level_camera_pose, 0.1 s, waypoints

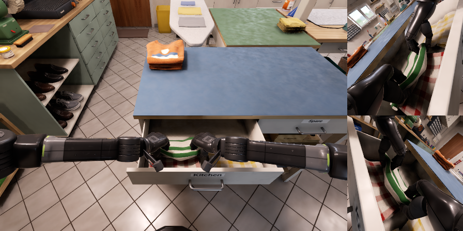R 101 619 347, -6 99 9, -61 -11 78, 7, tips 18 39 123, 21 62 125, 4 61 124, -12 60 122, -28 61 109. L -48 619 348, 6 99 8, -61 10 -79, 8, tips 17 -37 124, 21 -62 126, 4 -59 125, -13 -57 122, -28 -60 109. Base. Head 0 46. Camera 1386, 0 74 67, 100 0 0
R525655337494599509439489578007t500500500i500500500m500500500r500500500l500500500 L488655337506599508439510421008t500500500i500500500m500500500r500500500l500500500 B500500500 E500500

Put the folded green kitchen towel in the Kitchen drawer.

R525655336494599508439490578023t497486501i500504500m500506501r500507500l500507500 L488655336506600507439509421019t497509501i500498499m500494500r500492500l500493500 E499499
